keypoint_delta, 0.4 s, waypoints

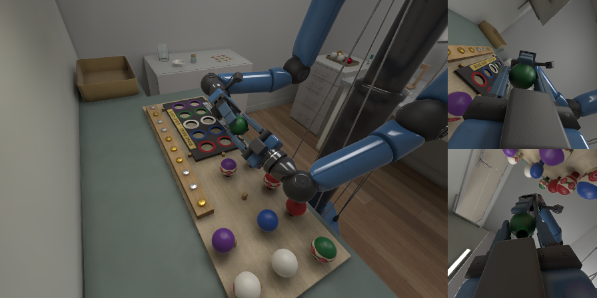R 61 327 475, 38 10 -92, 63 71 33, 53. L 65 328 468, -61 -17 78, 62 -71 33, 53. Base. Camera 511, 4 66 75, 100 -7 0

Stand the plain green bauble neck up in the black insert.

R500500500503504503495495499 L501500499512485508485516493 B500500500
